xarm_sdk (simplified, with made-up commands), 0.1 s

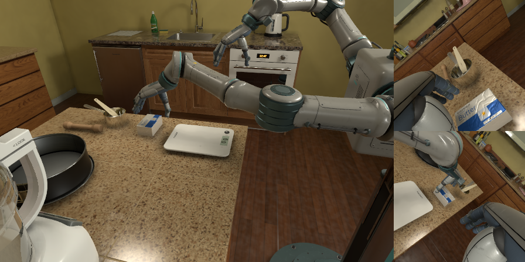R 530 -95 225, 0 0 -100, 94 35 0, 93, tips 15 -10 122, 21 103 119, 4 105 123, -13 105 119, -28 101 98. L 773 92 87, 11 -3 -99, -99 -6 -11, 92, tips 15 6 122, 21 -100 120, 4 -101 123, -13 -101 120, -28 -99 100. Camera 367 809 482, 27 -81 -51, -95 -30 -2
right.set_servo_cartesian([529.7, -95.1, 224.8, -179.9, 0.0, 110.7])
right.set_gripper_position(850)
right.move_thumb(14.8, -9.7, 122.0)
right.move_index(21.3, 103.4, 119.1)
right.move_middle(3.9, 105.1, 122.9)
right.move_ring(-12.5, 105.4, 119.5)
right.move_little(-28.4, 101.5, 98.4)
left.set_servo_cartesian([773.2, 92.4, 86.7, -173.6, -1.9, -86.6])
left.set_gripper_position(836)
left.move_thumb(14.7, 6.0, 122.0)
left.move_index(21.1, -100.0, 120.2)
left.move_middle(4.0, -101.3, 122.9)
left.move_ring(-12.6, -101.5, 119.6)
left.move_little(-28.4, -99.1, 99.8)

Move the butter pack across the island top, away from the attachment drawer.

right.set_servo_cartesian([529.7, -94.9, 225.5, -180.0, 0.0, 110.7])
left.set_servo_cartesian([793.9, 80.6, 86.0, -171.9, -0.8, -86.6])
left.move_thumb(14.8, 6.0, 121.9)
left.move_index(21.2, -99.7, 119.9)
left.move_middle(4.1, -101.0, 122.6)
left.move_ring(-12.3, -100.7, 119.5)
left.move_little(-28.2, -99.5, 100.1)
